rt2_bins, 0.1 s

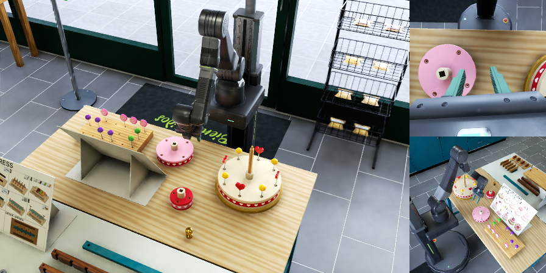R 415 -26 137, -43 -5 -90, -13 99 1, 47. Base. Camera 1646 633 1346, -68 -33 -65, -43 90 -1

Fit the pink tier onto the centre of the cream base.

0 129 110 125 128 134 130 140 128 128 128
